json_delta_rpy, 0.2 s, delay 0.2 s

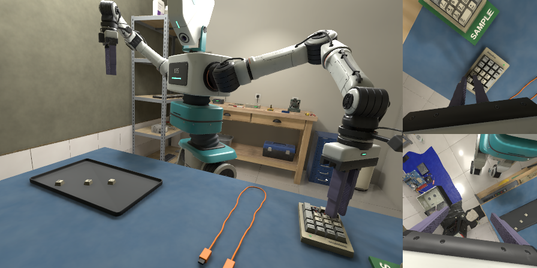R 395 -180 325, 0 0 -100, 0 100 0, 128. L 17 680 40, 0 0 -100, 99 -14 0, 21. Camera 536 881 316, -51 -83 -25, -86 51 8

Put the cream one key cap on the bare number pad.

{"left": {"grip": 0.28}}
